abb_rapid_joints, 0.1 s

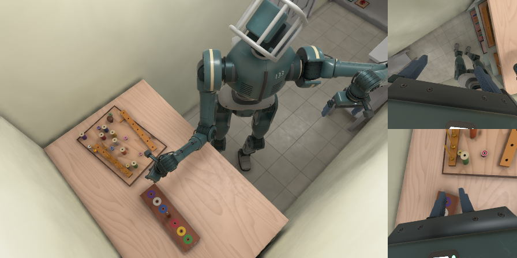R joints 31 -1 34 97 -47 -102 -116, 414 -513 148, -7 -52 -85, -91 38 -16, 30. L joints 127 68 -83 123 -54 115 -117, 289 279 455, 0 0 -100, 0 -100 0, 110. Torso joints 508. Base. Camera 828 -302 1421, -45 0 -89, 3 100 -1
T_ROB_R: MoveAbsJ [30.7,-0.6,34.1,97.1,-46.9,-101.6,-115.7], vmax, fine, tool0;
T_ROB_R: g_MoveTo 30.0;
T_ROB_L: MoveAbsJ [126.7,68.4,-83.2,122.6,-54.0,115.3,-116.6], vmax, fine, tool0;
T_ROB_L: g_MoveTo 110.0;
Set_torso [508.1];
Set_base [0.0,0.0,0.0];

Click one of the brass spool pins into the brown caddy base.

T_ROB_R: MoveAbsJ [26.9,4.1,34.8,98.3,-41.7,-98.0,-124.9], vmax, fine, tool0;
